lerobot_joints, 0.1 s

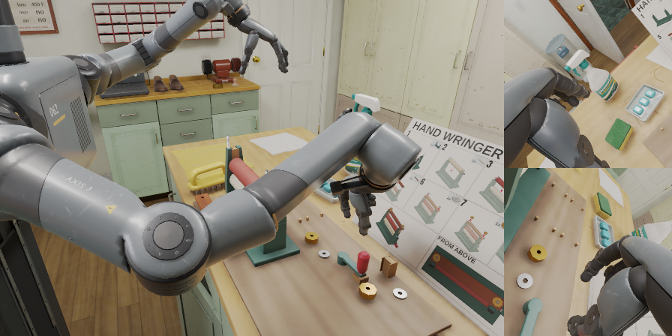R joints 54 39 -33 74 86 -77 -59, 680 -143 110, 16 1 -99, 7 100 2, 29, tips 17 15 123, 26 77 125, 6 44 75, -13 40 66. L joints 62 80 -30 118 77 -89 50, 569 252 367, 0 0 -100, -100 0 0, 96, tips 17 13 122, 29 -106 123, 6 -107 125, -18 -107 121. Torso joints 694. Base. Camera 365 -676 503, 16 89 -42, 98 -18 -2
{"right_j1.pos": 53.8, "right_j2.pos": 38.8, "right_j3.pos": -32.7, "right_j4.pos": 74.1, "right_j5.pos": 85.7, "right_j6.pos": -76.5, "right_j7.pos": -58.8, "right_grip.pos": 30, "right_thumb_x.pos": 16.9, "right_thumb_y.pos": 15.1, "right_thumb_z.pos": 123.4, "right_index_x.pos": 26.3, "right_index_y.pos": 76.9, "right_index_z.pos": 124.8, "right_middle_x.pos": 5.6, "right_middle_y.pos": 43.9, "right_middle_z.pos": 74.8, "right_ring_x.pos": -13.1, "right_ring_y.pos": 40.3, "right_ring_z.pos": 66.3, "left_j1.pos": 61.6, "left_j2.pos": 80.2, "left_j3.pos": -30.2, "left_j4.pos": 118.3, "left_j5.pos": 76.8, "left_j6.pos": -89.2, "left_j7.pos": 50.2, "left_grip.pos": 100, "left_thumb_x.pos": 16.9, "left_thumb_y.pos": 12.7, "left_thumb_z.pos": 121.9, "left_index_x.pos": 29.1, "left_index_y.pos": -106.0, "left_index_z.pos": 123.5, "left_middle_x.pos": 5.6, "left_middle_y.pos": -106.9, "left_middle_z.pos": 124.6, "left_ring_x.pos": -18.0, "left_ring_y.pos": -107.0, "left_ring_z.pos": 121.0, "t1.pos": 693.6, "forward.pos": 0.0, "left.pos": 0.0, "turn_left.pos": 0.0}

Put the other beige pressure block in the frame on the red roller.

{"right_j1.pos": 55.4, "right_j2.pos": 37.6, "right_j3.pos": -31.2, "right_j4.pos": 63.3, "right_j5.pos": 86.8, "right_j6.pos": -74.9, "right_j7.pos": -70.0, "right_grip.pos": 30, "right_thumb_x.pos": 17.0, "right_thumb_y.pos": 15.0, "right_thumb_z.pos": 123.4, "right_index_x.pos": 26.3, "right_index_y.pos": 77.0, "right_index_z.pos": 124.8, "right_middle_x.pos": 5.6, "right_middle_y.pos": 44.2, "right_middle_z.pos": 75.0, "right_ring_x.pos": -13.3, "right_ring_y.pos": 40.2, "right_ring_z.pos": 66.4, "left_j1.pos": 61.6, "left_j2.pos": 80.2, "left_j3.pos": -30.2, "left_j4.pos": 118.3, "left_j5.pos": 76.8, "left_j6.pos": -89.2, "left_j7.pos": 50.2, "left_grip.pos": 100, "left_thumb_x.pos": 16.9, "left_thumb_y.pos": 12.7, "left_thumb_z.pos": 121.9, "left_index_x.pos": 29.1, "left_index_y.pos": -106.0, "left_index_z.pos": 123.5, "left_middle_x.pos": 5.6, "left_middle_y.pos": -106.9, "left_middle_z.pos": 124.6, "left_ring_x.pos": -18.0, "left_ring_y.pos": -107.0, "left_ring_z.pos": 121.0, "t1.pos": 693.6, "forward.pos": 0.0, "left.pos": 0.0, "turn_left.pos": 0.0}
